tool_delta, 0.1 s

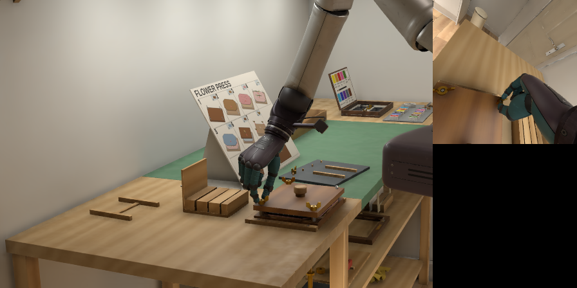R 84 447 1446, -8 99 7, -74 -1 -68, 4, tips 15 34 124, 16 61 125, 6 44 74, -10 40 66, -21 39 59. Base. Camera 505, -1 22 98, 100 4 0

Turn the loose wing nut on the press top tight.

R500498500501522569496t501508498i501493498m500500497r500500497l500500497 B500500500
